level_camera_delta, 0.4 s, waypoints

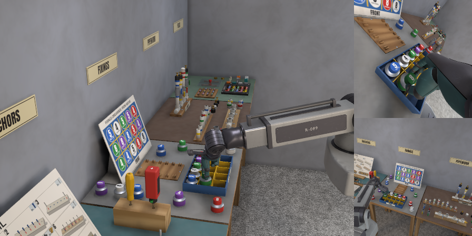R 111 766 1331, -2 100 2, -1 -2 100, 25, tips 14 27 122, 23 67 123, 6 66 123, -7 29 64, -17 31 57. Base. Camera 1639, 0 36 93, 100 1 0

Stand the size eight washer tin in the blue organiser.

R500520500500500500485t501514496i499494499m500492497r500500499l501500501 B500500500
